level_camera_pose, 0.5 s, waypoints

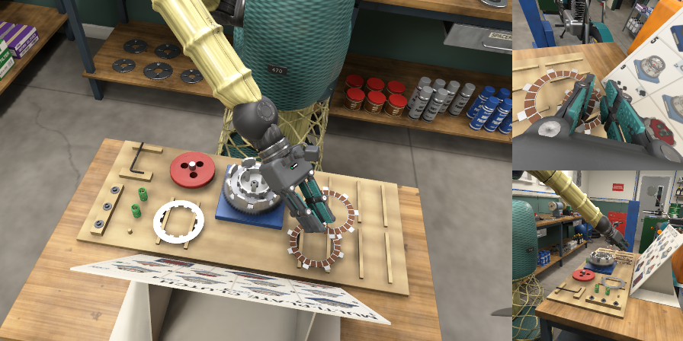R 167 633 393, 57 59 -58, -71 -1 -70, 21. Camera 752, 6 78 63, 100 -8 0
R542658348557559442429499430021

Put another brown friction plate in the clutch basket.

R512651364550559437422500437012
